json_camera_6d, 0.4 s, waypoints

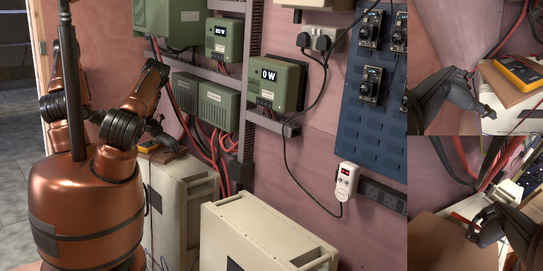R -126 73 1787, 27 74 62, 76 24 -61, 0, tips 16 29 90, 16 46 92, 6 37 56, -8 35 50. L -376 3 1889, 56 82 -8, -54 29 -79, 60, tips 13 11 103, 13 -88 104, 5 -37 63, -9 -34 56. Camera 754, 2 -93 -36
{"right": {"position": [-0.126, 0.073, 1.787], "rotation": [0.598, -0.632, 0.493, 0.757, 0.241, -0.608], "gripper": 0.000, "thumb": [0.016, 0.029, 0.090], "index": [0.016, 0.046, 0.092], "middle": [0.006, 0.037, 0.056], "ring": [-0.008, 0.035, 0.050]}, "left": {"position": [-0.376, 0.003, 1.889], "rotation": [0.628, -0.487, -0.606, -0.539, 0.288, -0.791], "gripper": 0.060, "thumb": [0.013, 0.011, 0.103], "index": [0.013, -0.088, 0.104], "middle": [0.005, -0.037, 0.063], "ring": [-0.009, -0.034, 0.056]}}

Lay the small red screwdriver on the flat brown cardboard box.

{"right": {"position": [-0.140, 0.068, 1.820], "rotation": [0.495, -0.667, 0.557, 0.840, 0.204, -0.503], "gripper": 0.000, "thumb": [0.016, 0.031, 0.090], "index": [0.016, 0.043, 0.090], "middle": [0.006, 0.037, 0.057], "ring": [-0.009, 0.035, 0.050]}, "left": {"position": [-0.376, 0.003, 1.889], "rotation": [0.628, -0.487, -0.606, -0.540, 0.288, -0.791], "gripper": 0.060, "thumb": [0.013, 0.011, 0.103], "index": [0.013, -0.089, 0.104], "middle": [0.005, -0.036, 0.063], "ring": [-0.009, -0.033, 0.056]}}
